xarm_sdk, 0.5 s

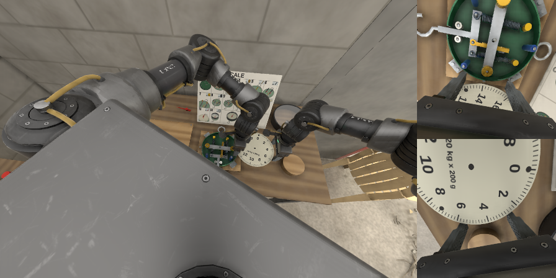R 503 -87 78, 0 -1 -100, 90 44 0, 80. L 421 83 76, 0 2 -100, 90 43 0, 81. Base. Head 34 63. Camera 103 34 725, 37 26 -89, 56 -83 0
right.set_servo_cartesian([502.6, -87.4, 77.8, -179.9, 0.6, 116.3])
right.set_gripper_position(620)
left.set_servo_cartesian([420.7, 83.0, 76.3, 179.7, -1.1, 115.5])
left.set_gripper_position(624)
base.move(0.0, 0.0, 0.0)
head.move(34.3, 63.1)

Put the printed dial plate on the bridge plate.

right.set_servo_cartesian([499.6, -79.0, 78.7, -179.9, 0.1, 116.3])
right.set_gripper_position(618)
left.set_servo_cartesian([420.0, 82.3, 77.9, 179.7, -0.1, 116.1])
left.set_gripper_position(621)
base.move(0.0, 0.0, 0.5)
head.move(34.3, 63.0)
